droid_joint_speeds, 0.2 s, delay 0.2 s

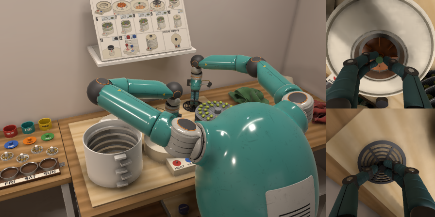R joints 109 39 -91 57 -75 80 69, 625 -128 30, -2 2 -100, -86 51 2, 12, tips 0 -14 145, 12 14 146, -12 15 147. L joints 112 67 -87 135 -85 78 45, 349 142 63, 3 3 -100, 70 -72 -1, 9, tips 0 14 145, 12 -12 146, -12 -13 147. Torso joints 436. Base. Camera -628 604 874, 78 -34 -52, -39 -92 1

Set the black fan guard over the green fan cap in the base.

[0.00, 0.01, 0.00, 0.01, 0.00, 0.00, 0.01, 0.95, 0.000, 0.000, 0.000, 0.000, 0.008, 0.003, 0.000, 0.000, -0.001, 0.05, 0.03, 0.04, 0.02, 0.07, 0.03, 0.00, 0.88, 0.000, 0.000, 0.000, 0.000, 0.000, 0.000, 0.000, 0.000, 0.000, 0.000, 0.000, 0.000, 0.00]
